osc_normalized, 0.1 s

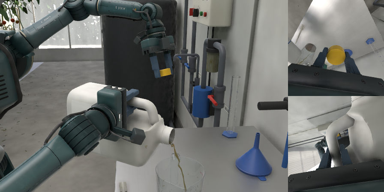R 490 -137 299, 50 87 1, -2 2 -100, 24. L 602 140 292, 19 -26 -95, 83 55 1, 46. Camera 477 -786 537, 6 94 -33, 100 -6 0

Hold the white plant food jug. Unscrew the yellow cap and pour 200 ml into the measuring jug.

[0.000, 0.000, 0.000, 0.000, 0.000, 0.000, 0.99, 0.000, 0.000, 0.000, 0.000, 0.000, 0.000, 0.34]
